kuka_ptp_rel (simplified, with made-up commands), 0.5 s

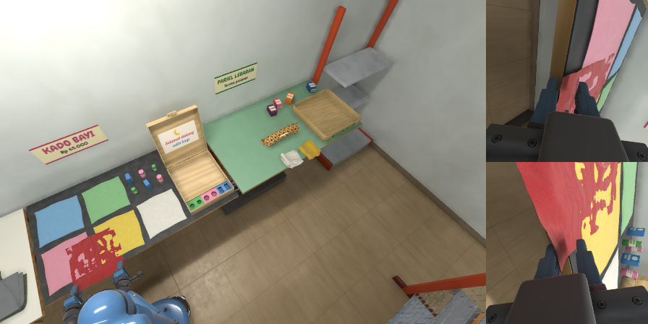R joints -29 -28 112 -40 -38 -40, 415 -132 817, 83 0 -56, 56 0 83, 26. L joints -35 -26 110 -45 -42 148, 419 110 816, 83 0 -55, 55 1 83, 26. Torso joints 690. Base. Camera -119 -534 2323, 44 -32 -84, -53 -85 5

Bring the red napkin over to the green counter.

R: PTP_REL {A1 -0.92, A2 -0.35, A3 -1.30, A4 -2.15, A5 0.64, A6 2.88}
R: GRIP(0.0)
L: PTP_REL {A1 -1.05, A2 -0.40, A3 -1.18, A4 -1.90, A5 0.35, A6 2.76}
L: GRIP(0.0)
